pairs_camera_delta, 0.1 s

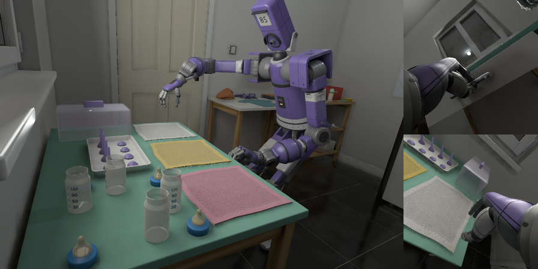R -166 -158 1278, -7 95 30, -88 8 -47, 50, tips 15 14 125, 21 79 125, 4 80 125, -12 80 122. L 118 125 1068, -81 51 -27, 34 80 49, 0, tips 16 -43 123, 24 -51 125, 4 -49 123, -12 -53 121. Base. Camera 1142, 7 -95 -30

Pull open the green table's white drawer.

R: position x=+0 y=+0 z=+0 grip=+1 thumb thumb_x=+0 thumb_y=+0 thumb_z=+0 index index_x=+0 index_y=+1 index_z=+0 middle middle_x=+0 middle_y=+0 middle_z=+0 ring ring_x=+0 ring_y=+0 ring_z=+0 | L: position x=+23 y=-3 z=+13 rotation rx=-0.1 ry=+0.1 rz=+0.0 thumb thumb_x=+3 thumb_y=-26 thumb_z=-13 index index_x=-5 index_y=+14 index_z=-6 middle middle_x=+0 middle_y=+4 middle_z=-2 ring ring_x=+0 ring_y=+2 ring_z=-1 | base forward=+0 left=+0 turn_left=+0.0
